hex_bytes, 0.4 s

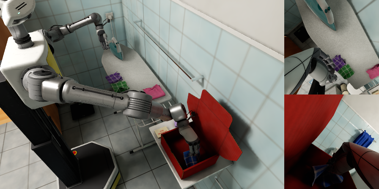R 226 893 461, 13 91 -40, 29 -42 -86, 0, tips 17 39 136, 25 53 135, 7 53 137, -11 51 131. L -327 738 1343, 36 38 -86, 15 -93 -34, 22, tips 15 -31 134, 25 -69 136, 7 -70 135, -11 -70 131. Base. Camera 999, -4 70 71, 100 6 0

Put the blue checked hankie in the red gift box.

7CD6D085C8A48107F4FFF8008008008008008008008008008008008007FC802800800800800C9F800800800800800800800800800800800800800800800
